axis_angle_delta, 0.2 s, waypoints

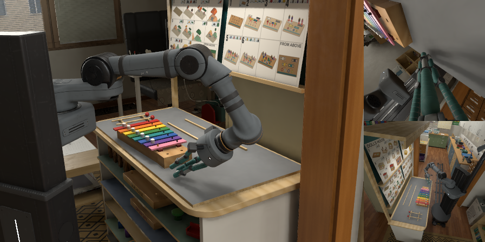R 206 -332 43, 8 81 -58, 23 -58 -78, 18. Base. Camera -839 -883 586, 85 43 -31, 44 -90 -4

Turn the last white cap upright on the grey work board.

position: 0.2 0.1 0.0; rotation: 0.67 0.32 -0.67 9.0; gripper: 1.2
base: 0.0 0.0 0.0
